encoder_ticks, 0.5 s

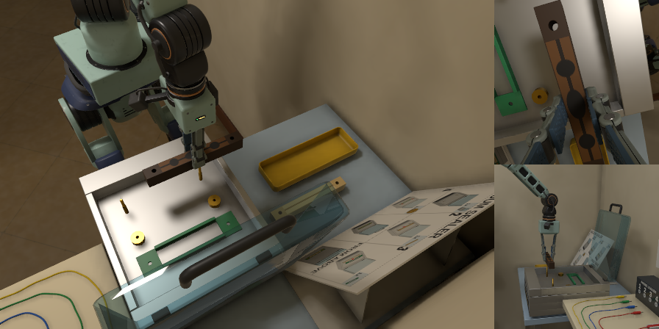R joints 31 14 30 121 -10 48 -77, 416 -30 210, -1 0 -100, -99 15 1, 25. Torso joints 364. Base. Camera 820 -252 805, -43 39 -81, 63 77 4
2404,2207,2390,3420,1939,2598,1174,25,364,0,0,2048

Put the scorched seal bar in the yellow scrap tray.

2219,2279,2416,3347,1892,2614,1403,0,364,0,0,2048
